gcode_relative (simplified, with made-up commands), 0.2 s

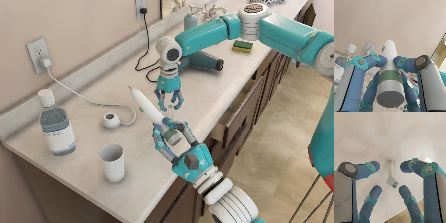R 409 -555 71, 0 0 -100, -73 68 0, 43, tips 0 -29 123, 28 0 122, 0 28 123, -28 0 123. L 488 -205 286, 47 -81 35, -39 17 91, 20, tips 0 15 122, 15 0 122, 0 -19 123, -18 0 123. Camera 563 228 691, -14 -76 -63, -98 19 -1

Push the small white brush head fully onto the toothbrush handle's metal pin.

T1 G91 G1 X-0.3 Y0.0 Z-15.1 A0.0 B0.0 C0.0 S43.9
T2 G91 G1 X0.0 Y0.0 Z0.0 A0.0 B0.0 C0.0 S5.3
T2 M100 (middle) -1.0 0.0 0.0
